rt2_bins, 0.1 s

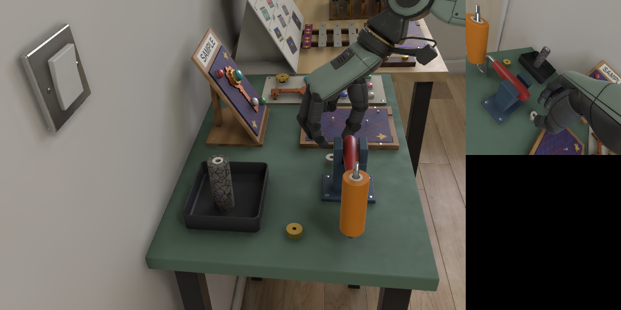R 611 -154 66, 0 1 -100, 98 19 0, 27, tips 20 33 148, 30 79 150, 8 80 150, -13 49 80. Base. Camera 688 538 530, 13 -80 -58, -99 -9 -10

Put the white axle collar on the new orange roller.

0 128 128 123 128 128 128 195 128 128 128 128 128 128 128 128 128 128 128 128 128 128 128
